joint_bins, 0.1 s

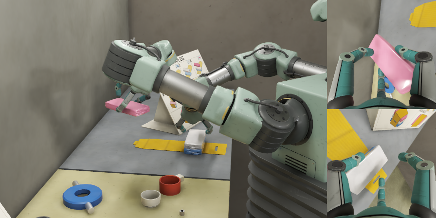R joints 101 -11 -116 71 -144 112 -31, 609 14 90, 51 -48 -72, -34 -88 35, 87, tips 0 -51 147, 44 26 146, -44 26 147. L joints 124 46 -119 109 -138 85 -59, 616 304 230, 65 22 -73, -6 -94 -34, 61, tips 0 43 146, 25 -14 144, -37 -22 147. Torso joints 330. Base. Camera -655 933 674, 81 -50 -32, -53 -85 -1

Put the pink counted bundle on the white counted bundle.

131 128 129 128 130 129 126 155 128 128 128 128 128 128 128 128 128 128 128 128 128 128 128 128 83 128 128 128 128 128 128 128 128 128 128 128 128 128
